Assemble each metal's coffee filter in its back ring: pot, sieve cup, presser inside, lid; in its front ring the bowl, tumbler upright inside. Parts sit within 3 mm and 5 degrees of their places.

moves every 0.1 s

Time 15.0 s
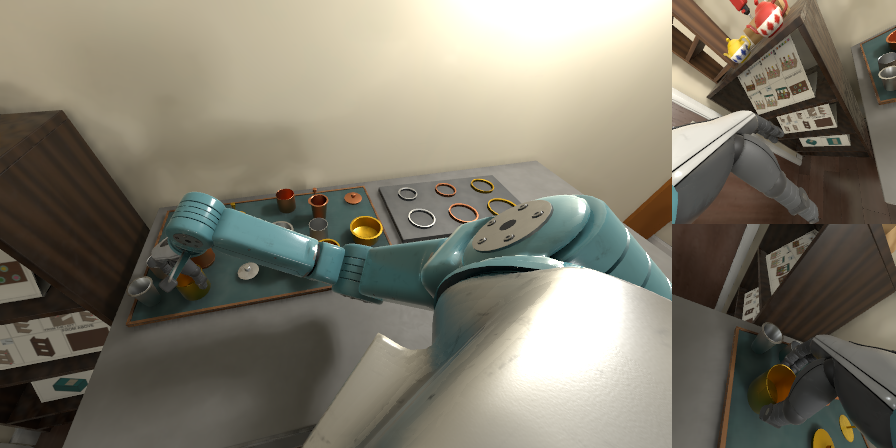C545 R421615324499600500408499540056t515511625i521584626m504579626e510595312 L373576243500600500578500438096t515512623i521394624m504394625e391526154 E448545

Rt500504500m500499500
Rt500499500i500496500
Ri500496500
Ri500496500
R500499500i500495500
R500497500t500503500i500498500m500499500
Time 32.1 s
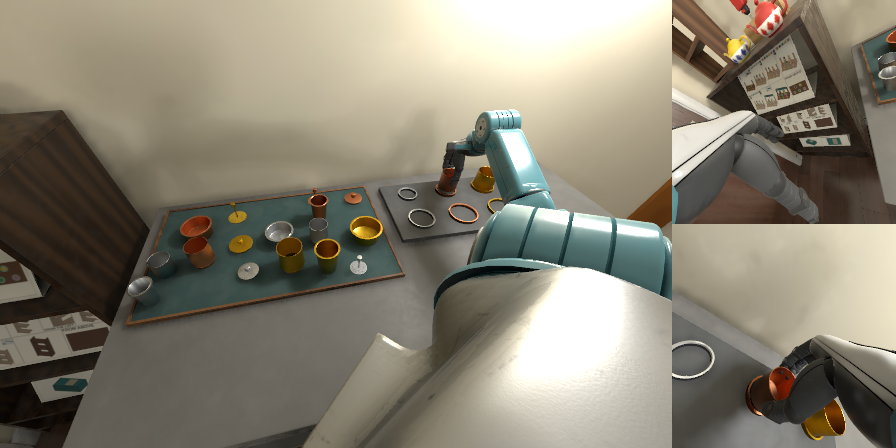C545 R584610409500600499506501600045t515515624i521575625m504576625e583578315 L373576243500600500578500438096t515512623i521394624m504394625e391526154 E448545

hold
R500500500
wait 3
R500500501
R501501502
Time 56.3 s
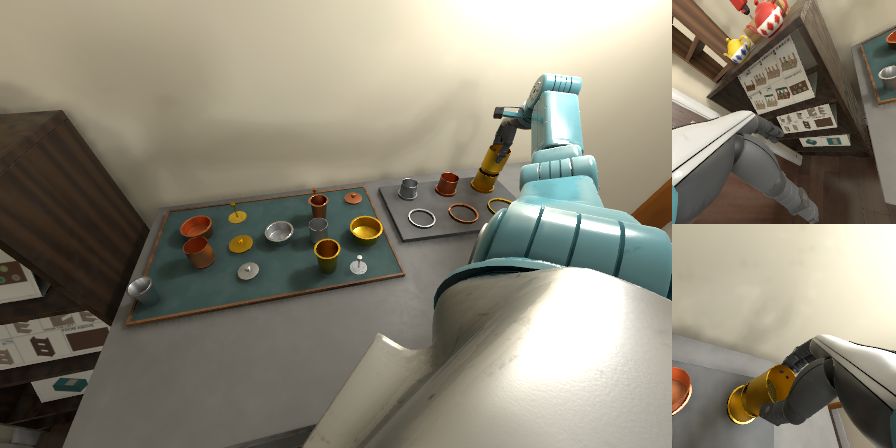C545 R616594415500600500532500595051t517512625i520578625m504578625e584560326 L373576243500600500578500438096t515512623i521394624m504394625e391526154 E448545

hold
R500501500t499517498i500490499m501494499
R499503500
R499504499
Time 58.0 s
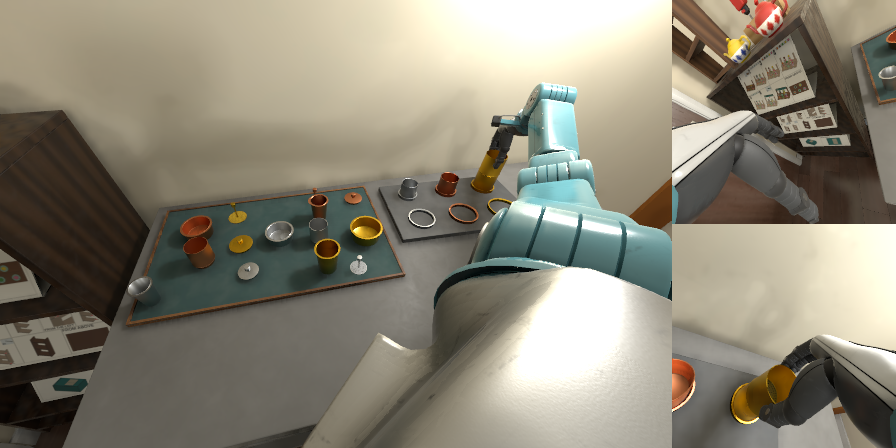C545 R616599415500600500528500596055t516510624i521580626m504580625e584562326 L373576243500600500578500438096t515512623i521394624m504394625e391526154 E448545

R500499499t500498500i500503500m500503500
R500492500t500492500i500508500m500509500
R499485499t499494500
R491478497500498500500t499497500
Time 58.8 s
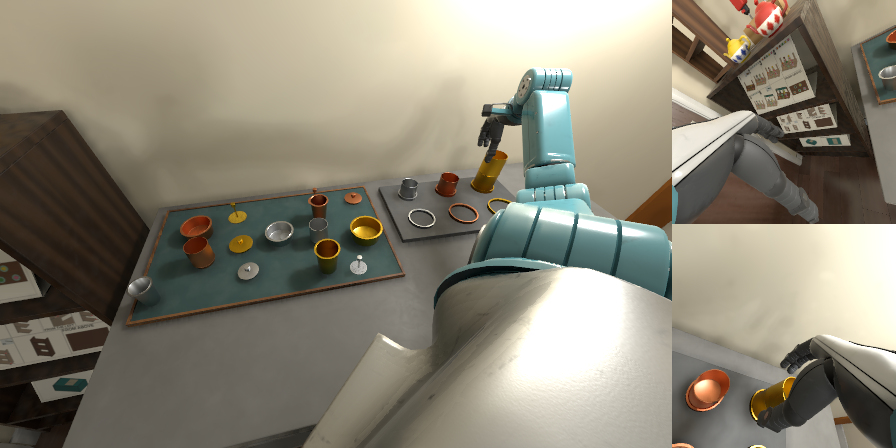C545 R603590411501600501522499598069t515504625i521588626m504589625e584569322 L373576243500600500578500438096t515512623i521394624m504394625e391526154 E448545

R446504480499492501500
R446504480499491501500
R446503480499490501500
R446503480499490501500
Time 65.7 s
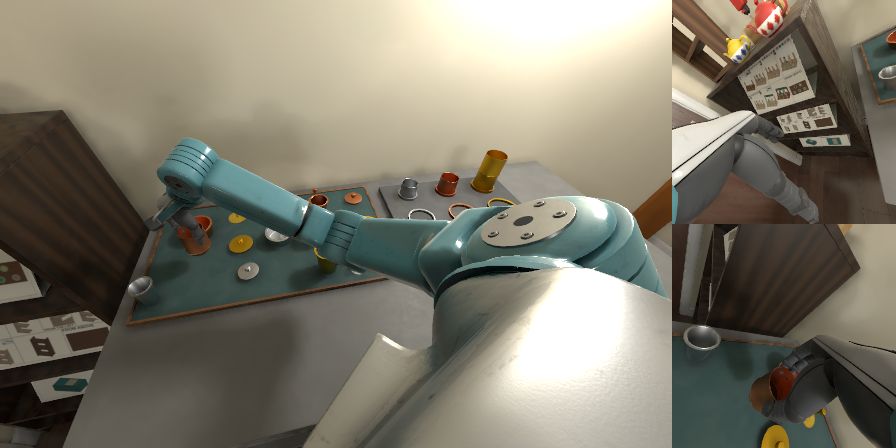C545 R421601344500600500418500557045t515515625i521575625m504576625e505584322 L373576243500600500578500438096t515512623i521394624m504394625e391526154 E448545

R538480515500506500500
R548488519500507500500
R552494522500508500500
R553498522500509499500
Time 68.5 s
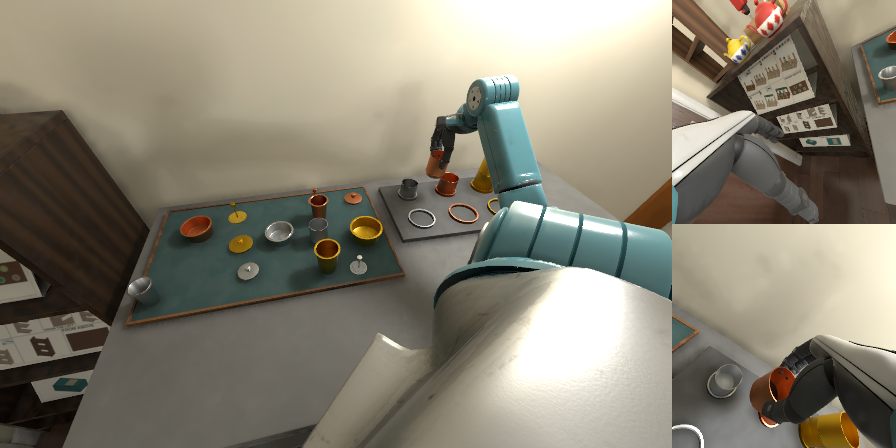C545 R572592405500600499500500600045t515515625i521575625m504576625e580578319 L373576243500600500578500438096t515512623i521394624m504394625e391526154 E448545

R539504516501506500500
R529509512501505500500
R516512507
R506512503500501499500
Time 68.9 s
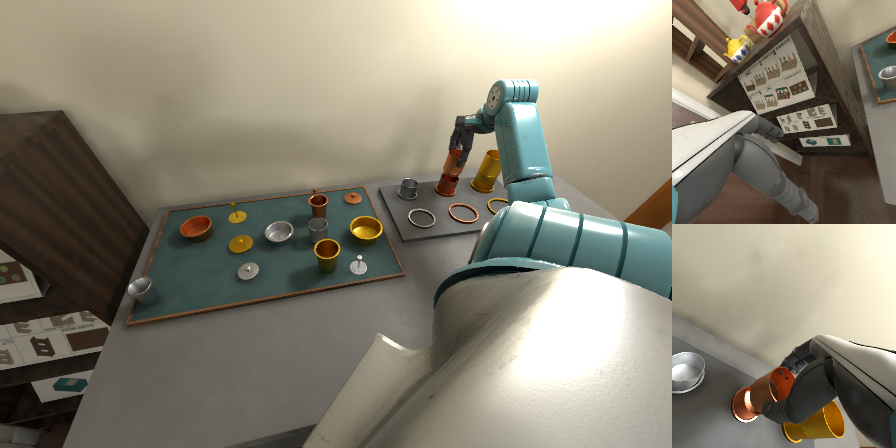C545 R585595410499600500506500600045t515515625i521575625m504576625e581576320 L373576243500600500578500438096t515512623i521394624m504394625e391526154 E448545

R501508501
hold
hold
hold
R499501500
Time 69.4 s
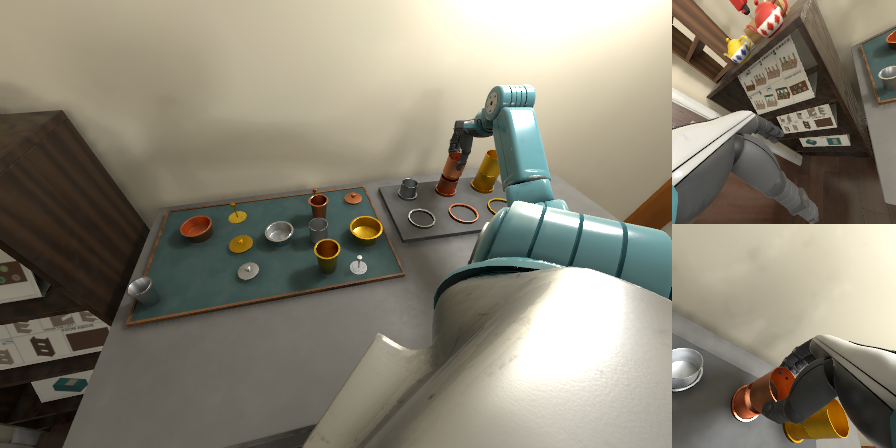C545 R585597410500600500507500600045t515515625i521575625m504576625e581576320 L373576243500600500578500438096t515512623i521394624m504394625e391526154 E448545

R499503500
R499504500
R500505500
R500505500
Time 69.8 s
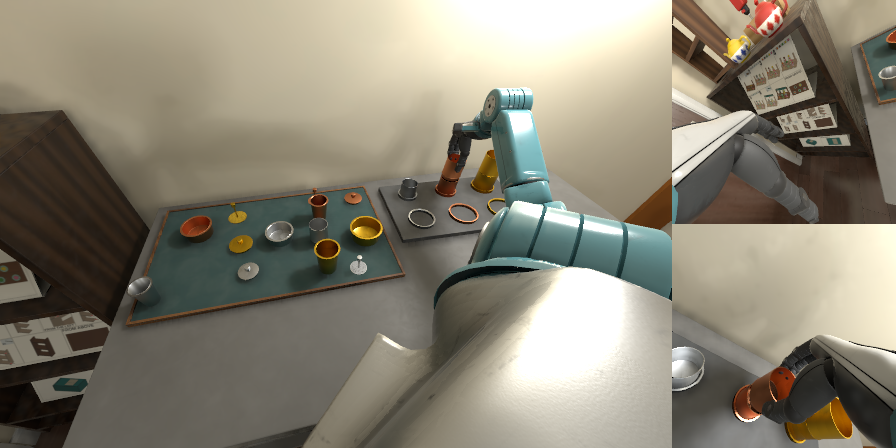C545 R585599410500600500507500600045t515515625i521575625m504576625e581577319 L373576243500600500578500438096t515512623i521394624m504394625e391526154 E448545

R500505500
R500504500
R500504500
R500503500
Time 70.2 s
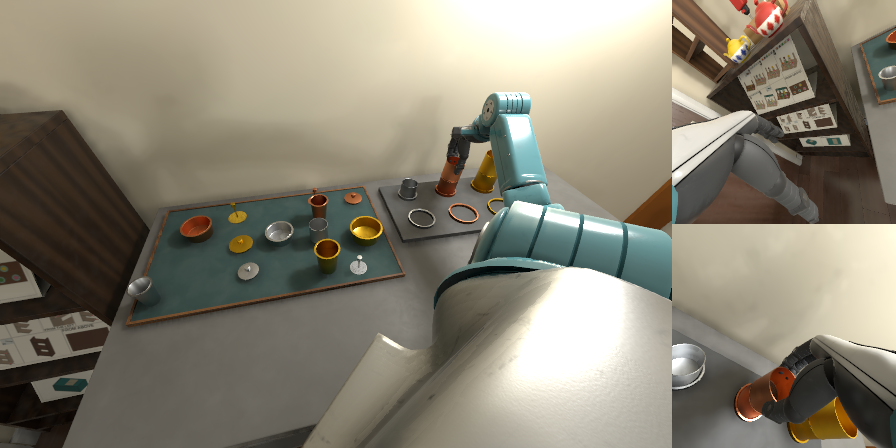C545 R585601410500600500507500600045t515515625i521575625m504576625e581578319 L373576243500600500578500438096t515512623i521394624m504394625e391526154 E448545

R500502500
hold
hold
hold
R500501499500498500500t501513498i500493499m500495498
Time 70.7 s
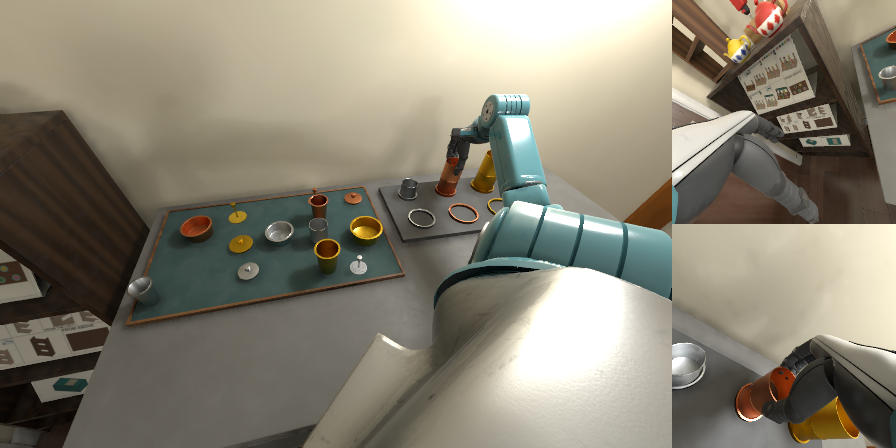C545 R585601410500600500507500600045t515515625i521575625m504576625e580578319 L373576243500600500578500438096t515512623i521394624m504394625e391526154 E448545

R500501500500496500500t500504500i500498500m500498500
Rt500499500i500501500m500501500
R500500500t500499500i500501500m500501500
Rt500498500i500502500m500502500
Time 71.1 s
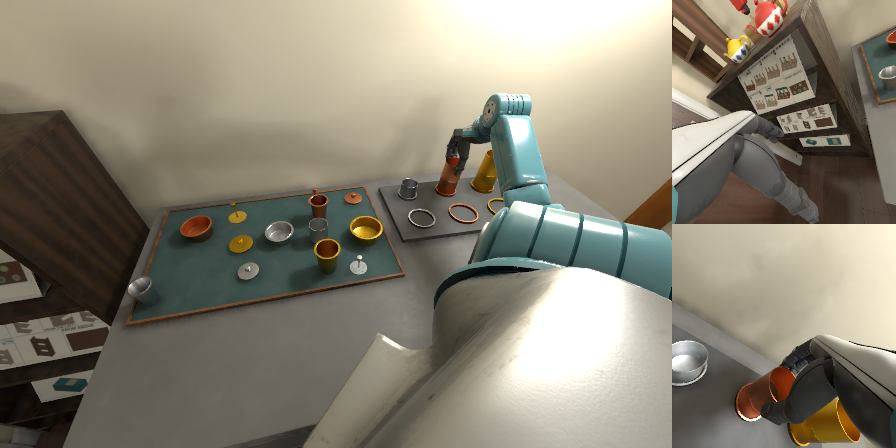C545 R585602410500600500503500600049t516513625i521577626m504577625e581578319 L373576243500600500578500438096t515512623i521394624m504394625e391526154 E448545

R500499500t500498500i500502500m500503500
R500493500t500495500i500506500m500506500
R499485499t500494500i500508500m500508500
R493479496500499500500t500496500
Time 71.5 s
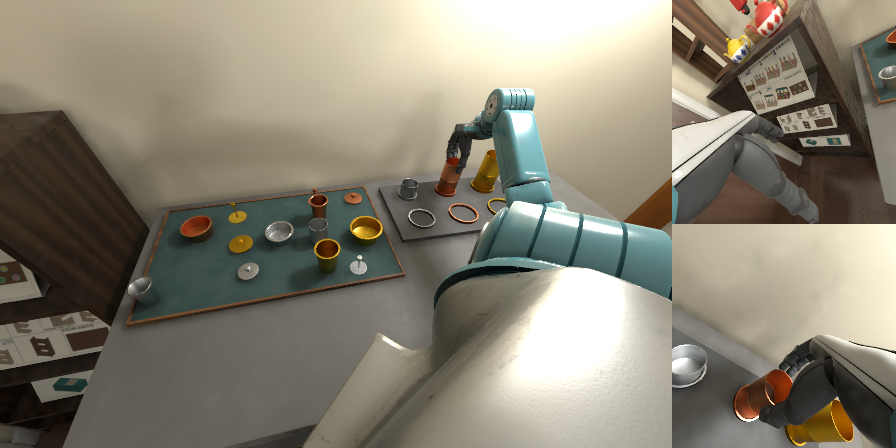C545 R584598410500600500503500600061t516508625i521584626m504584625e581577319 L373576243500600500578500438096t515512623i521394624m504394625e391526154 E448545

R485478492500497500500
R471486486500494500500
R459497480500491500500
R453504476500489500500
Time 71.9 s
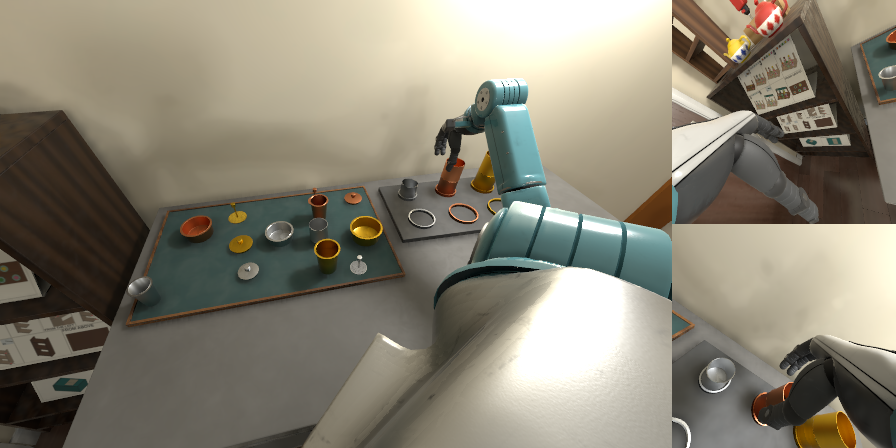C545 R571593403500600501493499600063t516507625i521586626m504586625e581579318 L373576243500600500578500438096t515512623i521394624m504394625e391526154 E448545

R452505475500488500500
R452505475499488500500
R451506476499487501500
R451506476499487501500e496509494
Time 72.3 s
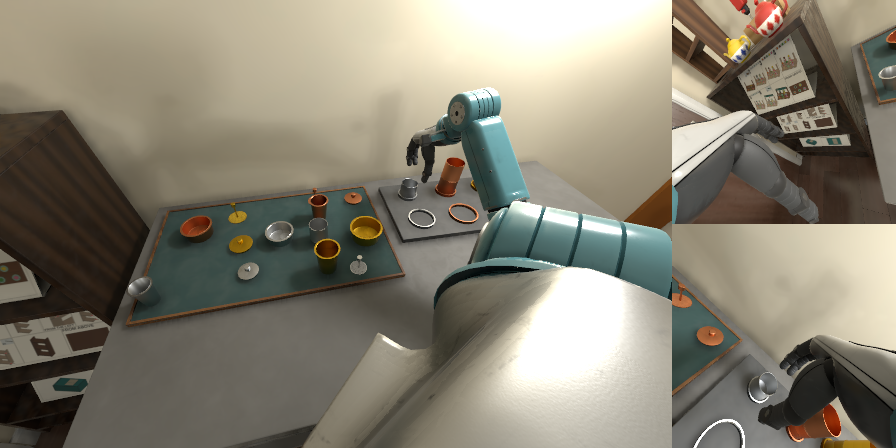C545 R551595393500600501476499597063t516507625i521586626m504586625e578585314 L373576243500600500578500438096t515512623i521394624m504394625e391526154 E448545

R451505475499487500500e497507495
R451505475499486500500
R451505476500486501500
R452505476500486501500
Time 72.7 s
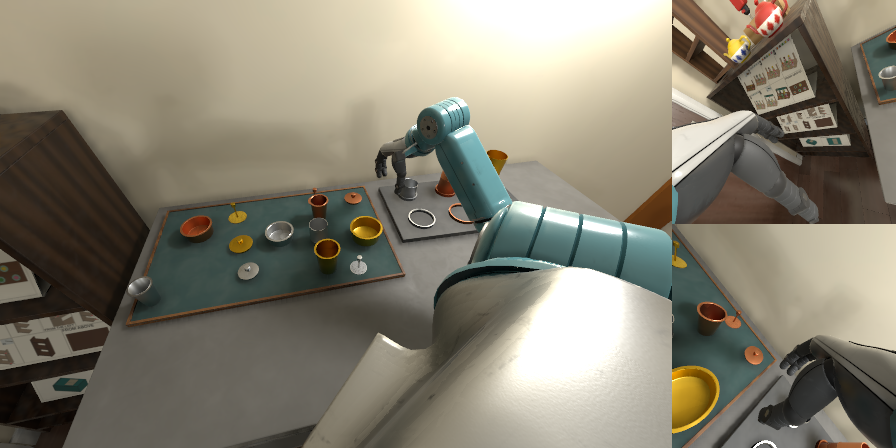C545 R531597383501600501458500591063t516507625i521586626m504586625e576588312 L373576243500600500578500438096t515512623i521394624m504394625e391526154 E448545

R452505476500486501500
R452505475499487501500
R451505475499487501500
R451504476500488500500
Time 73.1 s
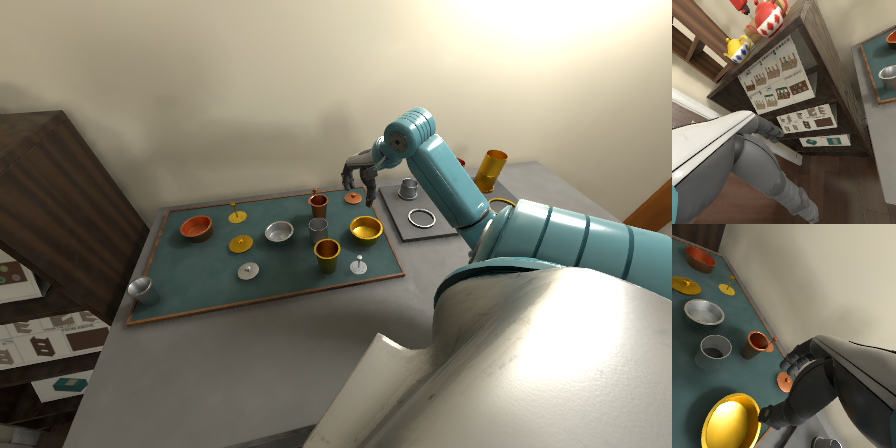C545 R511599373500600500441500581063t516507625i521586626m504586625e572590314 L373576243500600500578500438096t515512623i521394624m504394625e391526154 E448545

R452504476500488500500
R455504477500489501500
R459505479500491501500
R467510483499493501500
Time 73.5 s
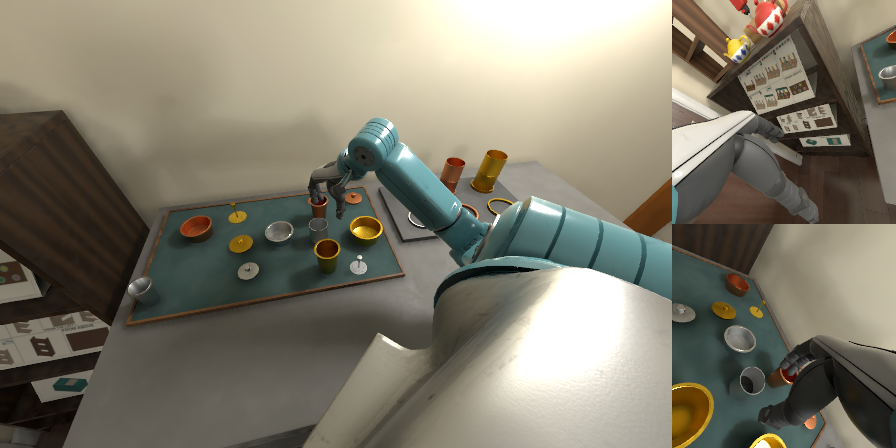C545 R494601365500600501431500573063t516507625i521586626m504586625e565590318 L373576243500600500578500438096t515512623i521394624m504394625e391526154 E448545

R475513488499494500500
R487514494
R496512498
R500508500500500501500
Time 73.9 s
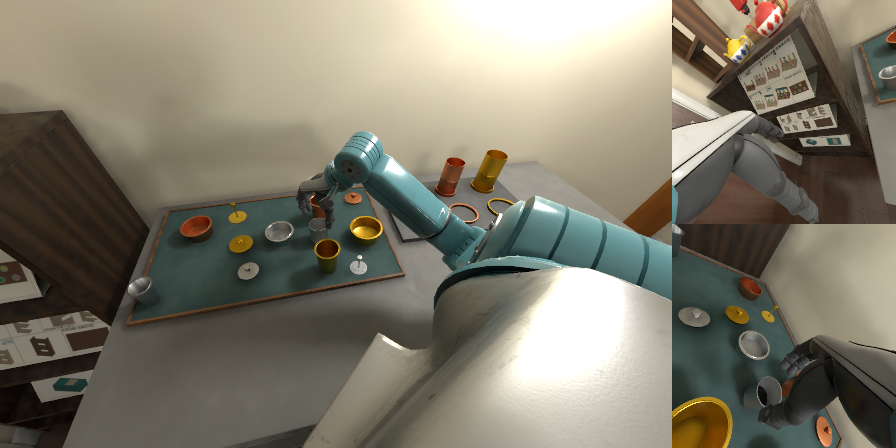C545 R488607361501600500428501569063t516507625i521586626m504586625e562592318 L373576243500600500578500438096t515512623i521394624m504394625e391526154 E448545

R500504500
hold
hold
hold
R500505500t500505500i500496500m500495500
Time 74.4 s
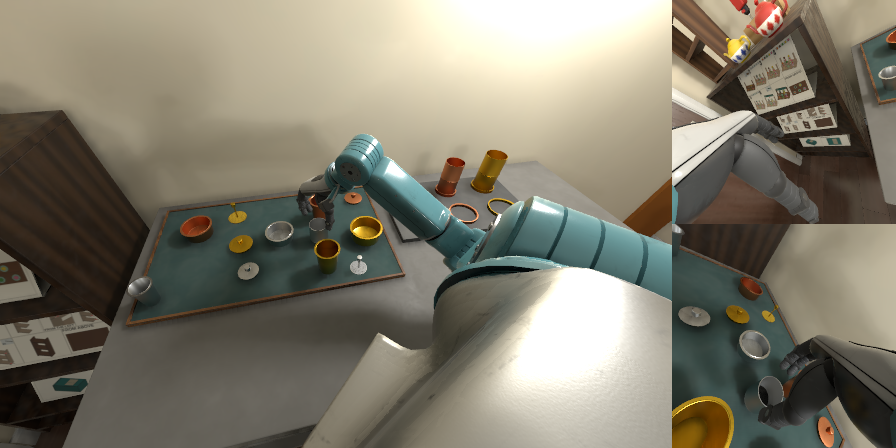C545 R488607362500600500428500569063t516508625i521586626m504586625e563592317 L373576243500600500578500438096t515512623i521394624m504394625e391526154 E448545

R500512500
R500516500i500496500m500495500
R500517500t499504500i500495500m500495500
R500514500t499504500i500495500m500495500
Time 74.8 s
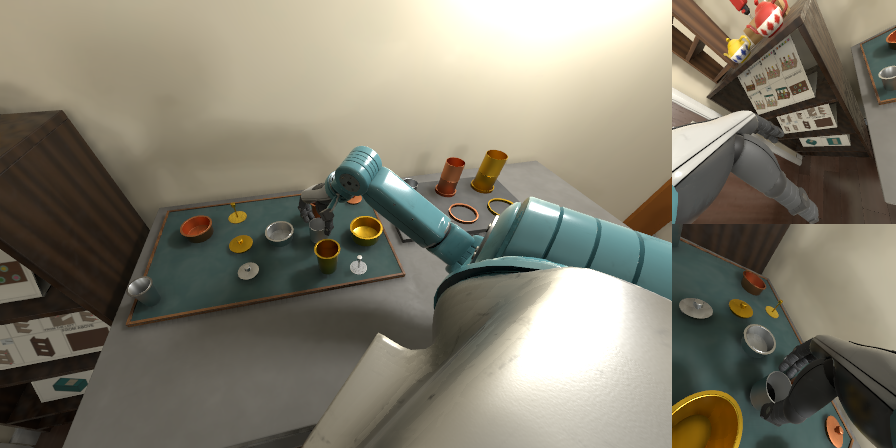C545 R488614362500600500428500569051t515513625i521580626m504579625e564594314 L373576243500600500578500438096t515512623i521394624m504394625e391526154 E448545

R500510500i500495500m500495500
R500505500t500504500i500495500m500495500
Rt500504500i500494500m500495500
Rt500504500i500494500m500495500
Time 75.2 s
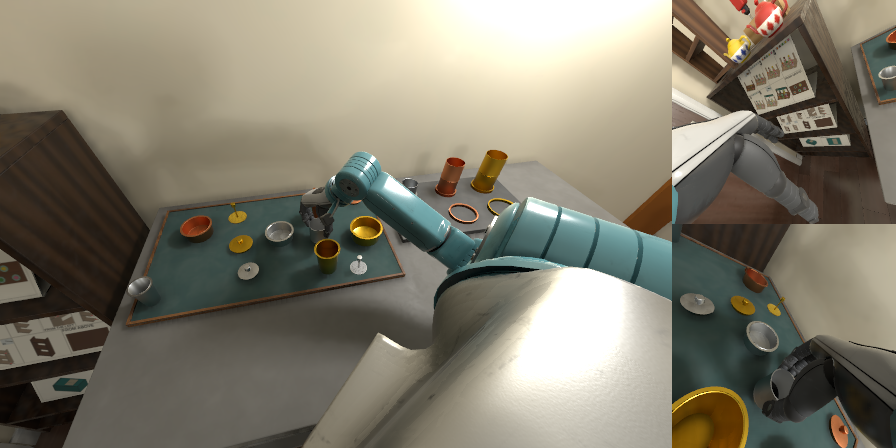C545 R488616362500600500428500569043t515516625i521574626m504574626e564595313 L373576243500600500578500438096t515512623i521394624m504394625e391526154 E448545

Rt500503499i500498499m500499499
Rt501509499i500496499m500498499
Rt501516497i500492498m500497498
Rt501517497i499490498m500495499
Rt501517497i499489498m500494499
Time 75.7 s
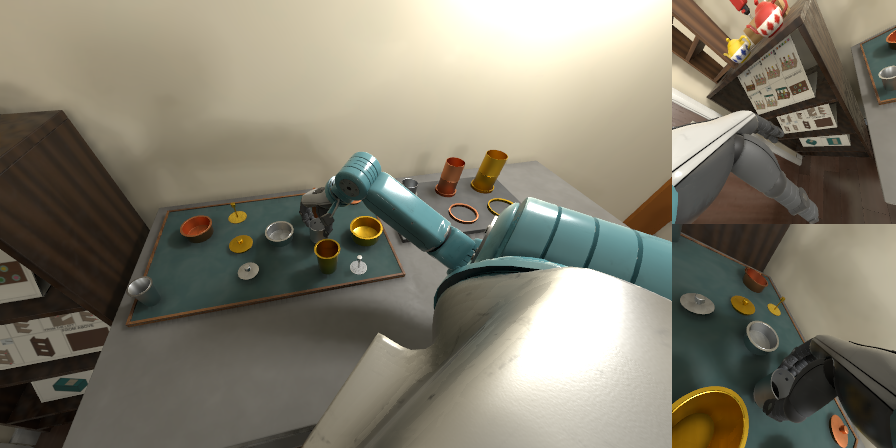C545 R488616362500600500428500569040t515518624i521574625m504574625e564595313 L373576243500600500578500438096t515512623i521394624m504394625e391526154 E448545

R500497500t501516497
R500493500
R500488501
R500484500
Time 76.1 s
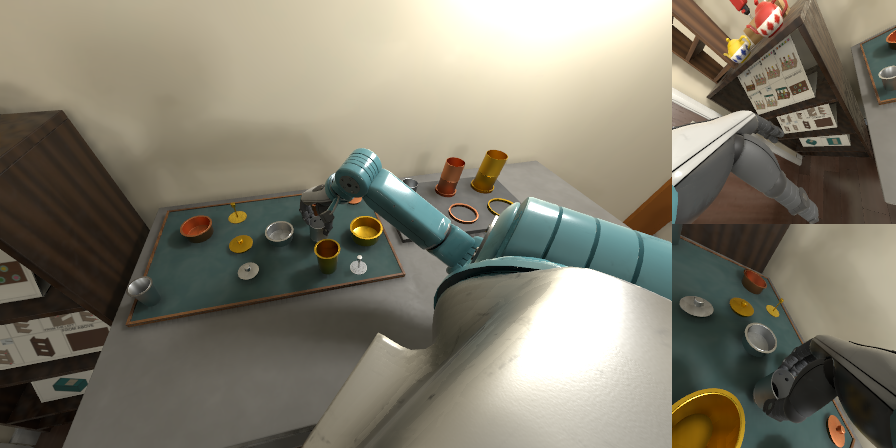C545 R488613362500600500428500569040t515518624i521574625m504573625e564594314 L373576243500600500578500438096t515512623i521394624m504394625e391526154 E448545

R500484500
R500486500
R500491500
hold
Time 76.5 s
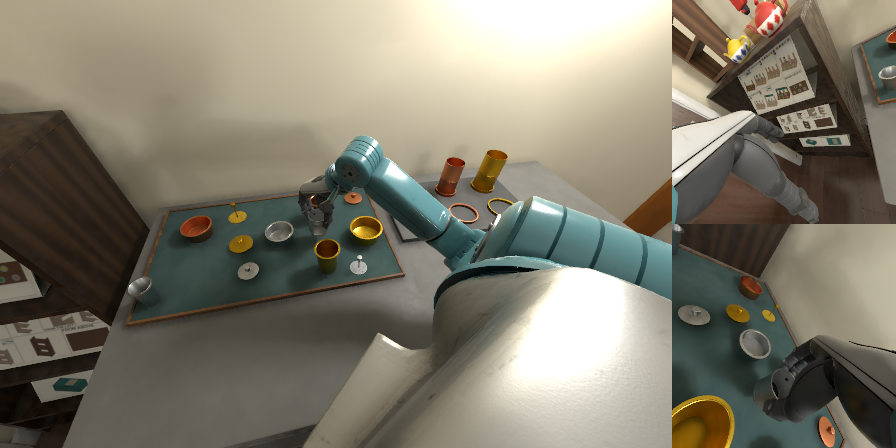C545 R488608362500600500428500569040t515518624i521574625m504573625e563592317 L373576243500600500578500438096t515512623i521394624m504394625e391526154 E448545

hold
hold
R503494502500501500500
R508489505500502500500
R517488511500504500500
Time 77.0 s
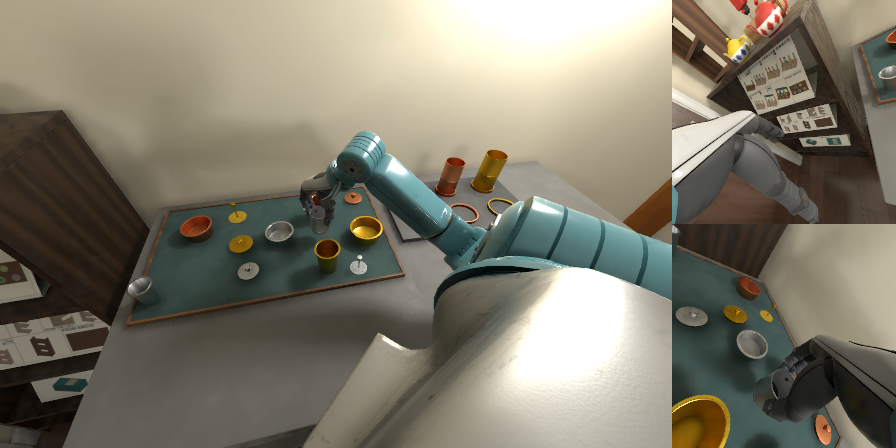C545 R489605362500600500429500570040t515518624i521574625m504573625e563592317 L373576243500600500578500438096t515512623i521394624m504394625e391526154 E448545

R526490517500507500500
R535492523500510500500e512497496
R541493527500512500500
R543494529500513499500
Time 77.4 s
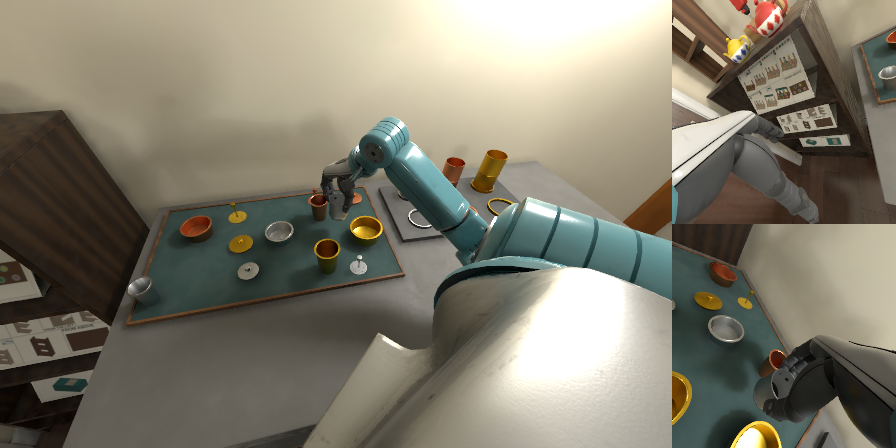C545 R502602371499600500438500579040t515518624i521574625m504573625e568590316 L373576243500600500578500438096t515512623i521394624m504394625e391526154 E448545

R544493529500514499500
R544493529500515499500
R544493529501515500500
R544493529501515500500
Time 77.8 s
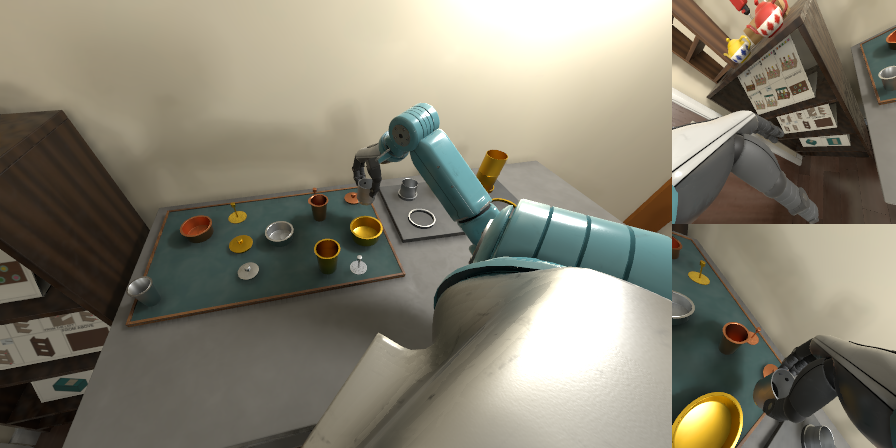C545 R521599383500600500456500590040t515518624i521574625m504573625e573588315 L373576243500600500578500438096t515512623i521394624m504394625e391526154 E448545

R544493529500515499500
R545493530500515499500t500516497m501494498
R544493529501514499500
R542493527501512500500
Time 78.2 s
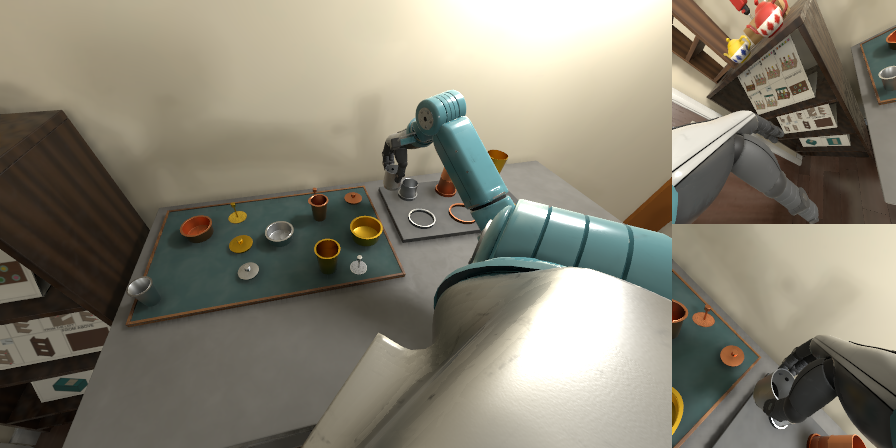C545 R537597394500600500473500596040t515518624i521573625m504573625e575584317 L373576243500600500578500438096t515512623i521394624m504394625e391526154 E448545

R538494525500511500500
R531501521500509499500
R523507515501506499500
R512511508
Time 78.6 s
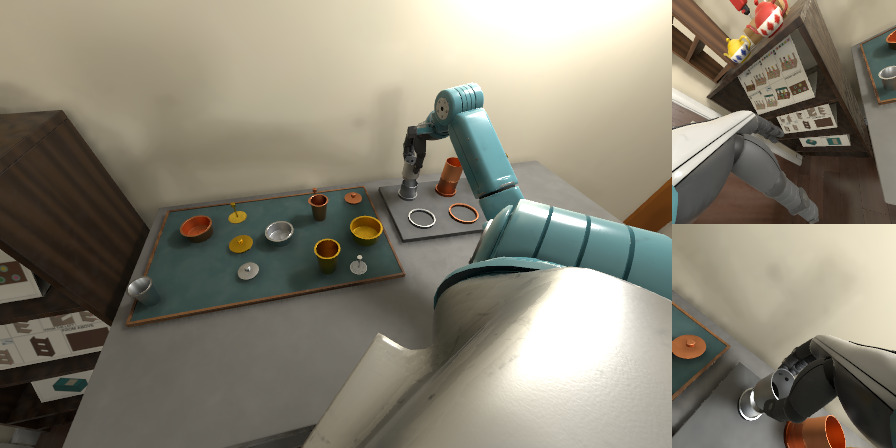C545 R553597404500600500488500599040t515518624i521573625m504573625e576581319 L373576243500600500578500438096t515512623i521394624m504394625e391526154 E448545

R504511503
R500508500500501500500
hold
hold
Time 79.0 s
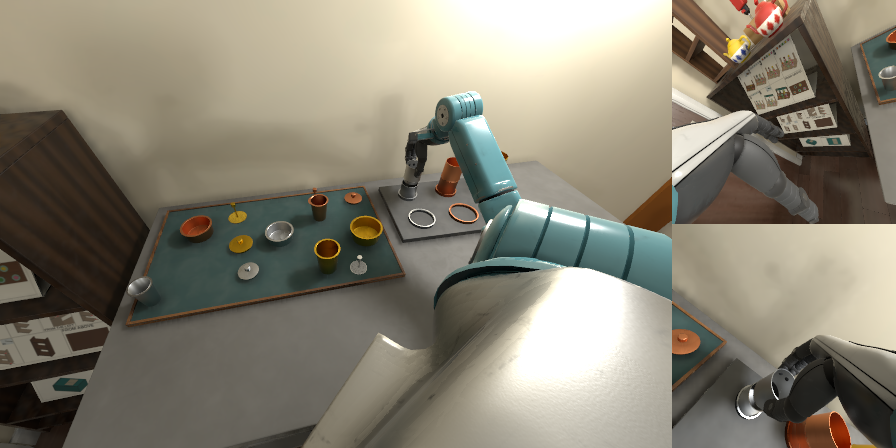C545 R554600405500600500489500599040t514518624i521573625m504573625e576582318 L373576243500600500578500438096t515512623i521394624m504394625e391526154 E448545

hold
R500501500
R499503500
R499504499
R499504499
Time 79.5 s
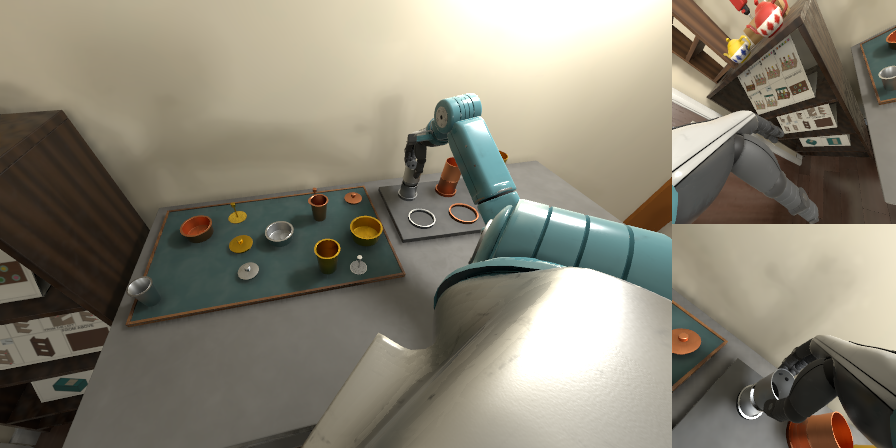C545 R554601405500600500489500599040t514518624i521573625m504573625e576583318 L373576243500600500578500438096t515512623i521394624m504394625e391526154 E448545

R499505500
R500505500
R500505500
R500505500
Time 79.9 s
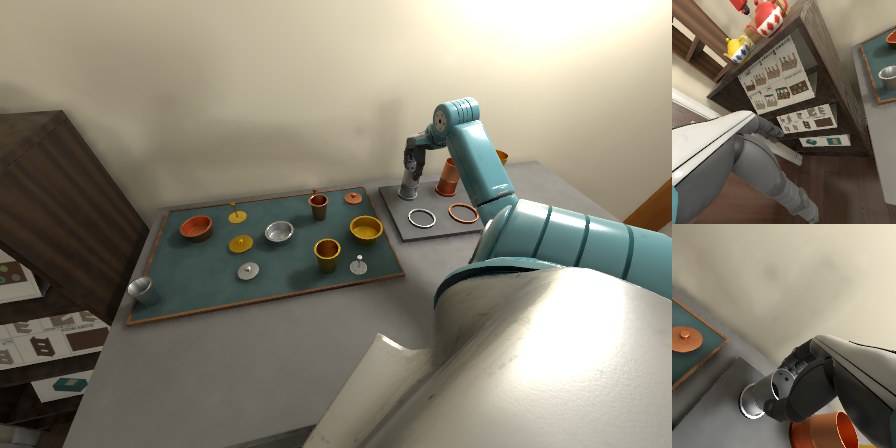C545 R553603405500600500489500599040t514518624i521573625m504573625e576584317 L373576243500600500578500438096t515512623i521394624m504394625e391526154 E448545

R500504500
hold
hold
R500500500500498500500t501512498i500492499m500495499
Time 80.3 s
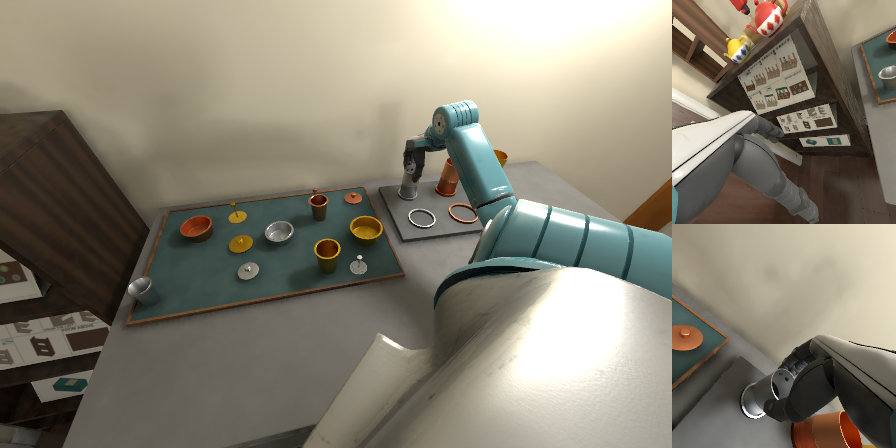C545 R553604405500600500489500599040t514518624i521573625m504573625e576584317 L373576243500600500578500438096t515512623i521394624m504394625e391526154 E448545

R500500500500496500500t500504500i500497500m500498500
Rt500499500i500501500m500501500
Rt500499500i500501500m500501500
Rt500499500i500502500m500502500
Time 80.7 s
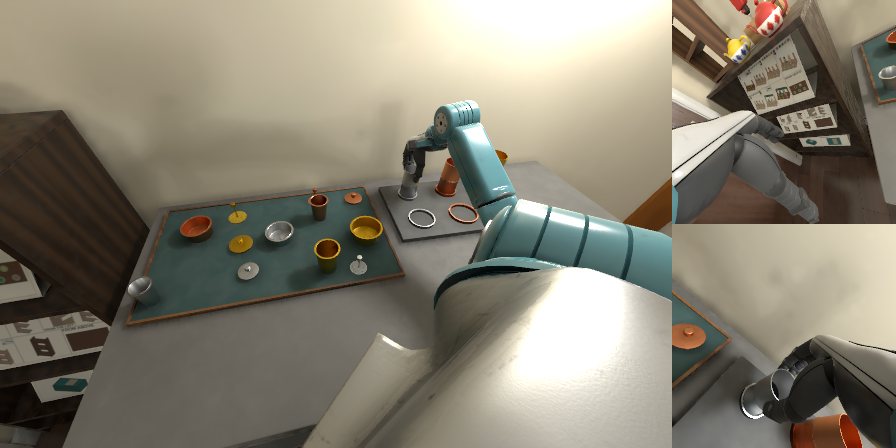C545 R553604405500600500486500599043t514516624i521575626m504575625e576584317 L373576243500600500578500438096t515512623i521394624m504394625e391526154 E448545

Rt500498500i500502500m500503500
R500496500t500495500i500506500m500506500
R500490500t500494500i500507500m500507500
R500482500t500496500
R500478500
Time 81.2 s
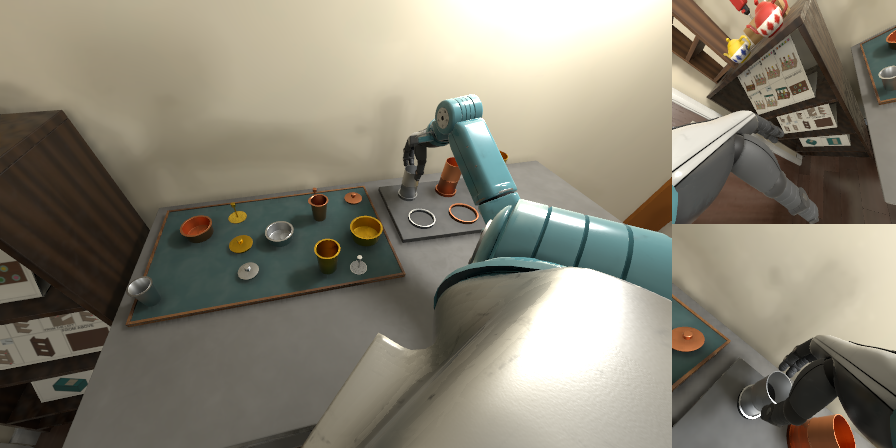C545 R554600405500600500486500599056t514511625i521582626m504582625e576582318 L373576243500600500578500438096t515512623i521394624m504394625e391526154 E448545

R500478500t501500500
R500482500
R500490500
hold
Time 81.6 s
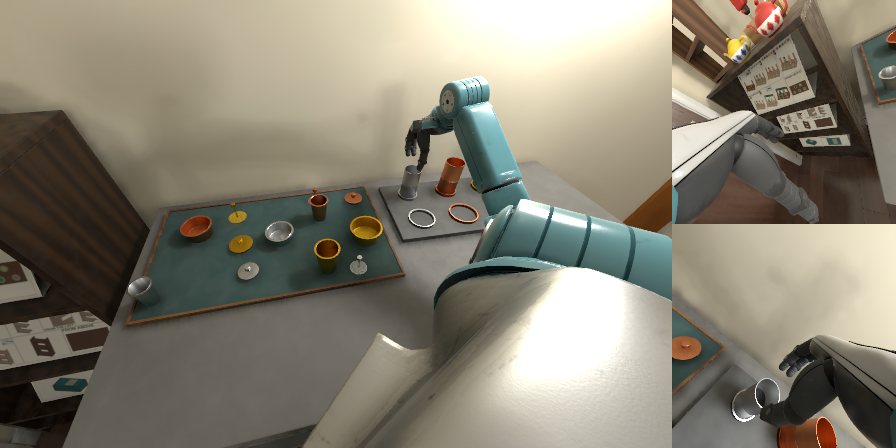C545 R553593405500600500486500599057t515511624i521583626m504583625e577579321 L373576243500600500578500438096t515512623i521394624m504394625e391526154 E448545

R500500500
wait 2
Ri500501500m500499500
Rt500495501i499507501m500488496
Rt500487501i496514501m501470480
Rt500481499i495519498m502465461
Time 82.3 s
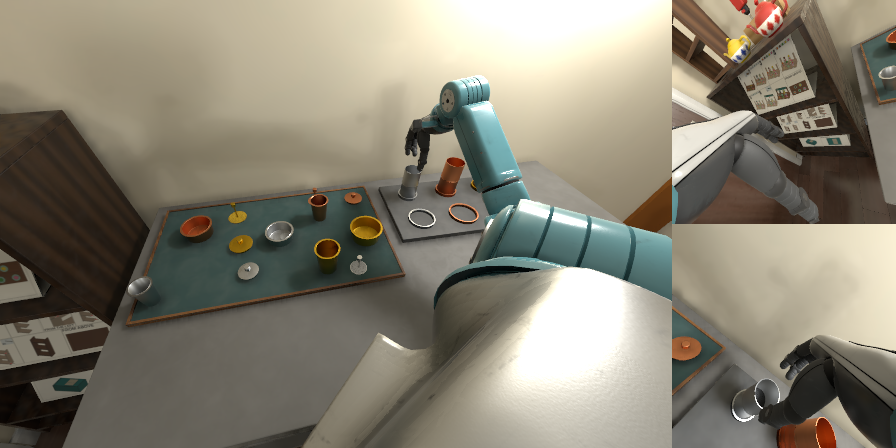C545 R553593405500600500486500599059t515505625i520590627m504569620e577579321 L373576243500600500578500438096t515512623i521394624m504394625e391526154 E448545

Rt500483497i495515497m502474459
Rt500489498
Ri499504499
Rm500499494
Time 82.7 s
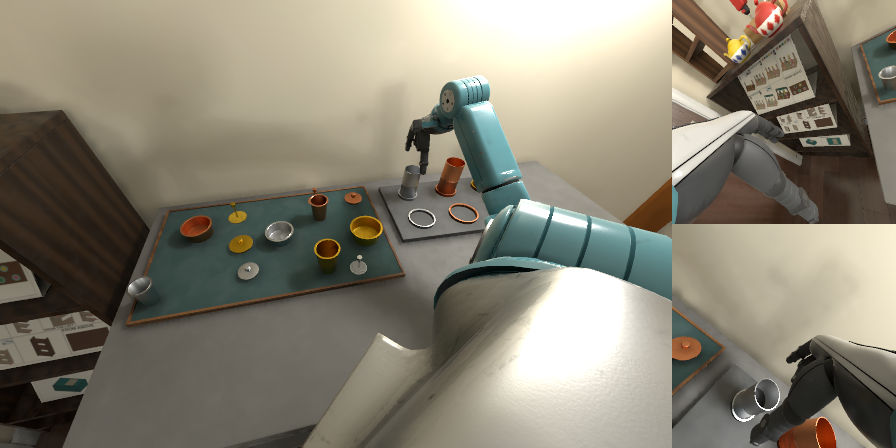C545 R553593405500600500486500599070t515489623i515605624m506543580e577579321 L373576243500600500578500438096t515512623i521394624m504394625e391526154 E448545

Rm500501495
hold
R497497500500499500500t500510502i500495502
R492492499t500516502i500489502
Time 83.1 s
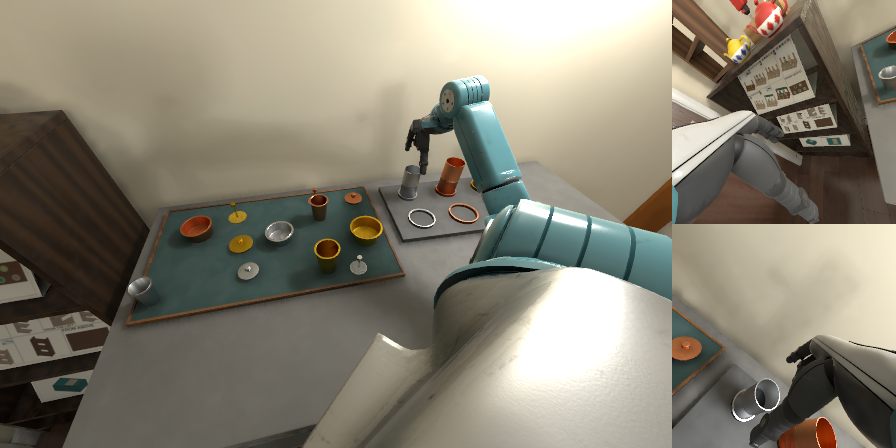C545 R553592405500600500485500599070t515489623i515605624m506544574e577579321 L373576243500600500578500438096t515512623i521394624m504394625e391526154 E448545

R482491497500498500500t500515501i500489501
R469496494500496500500t500511500i500488500
R457501492500494500500t500509500i500490500
R448504491500493500500t500512500i500488500
